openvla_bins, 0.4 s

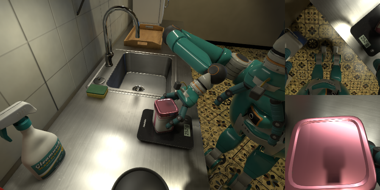R 85 76 597, -71 64 30, -24 -62 75, 90, tips 0 -54 145, 12 53 146, -12 53 147. L 263 58 395, -5 76 65, -58 -54 60, 126, tips 0 75 145, 12 -74 147, -12 -74 147. Camera 1434, 4 -76 -65

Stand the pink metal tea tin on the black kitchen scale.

138 115 120 128 128 128 240 128 117 128 128 139 128 128 139 128 128 128 128 128 128 128 255 128 128 128 128 128 128 128 128 128
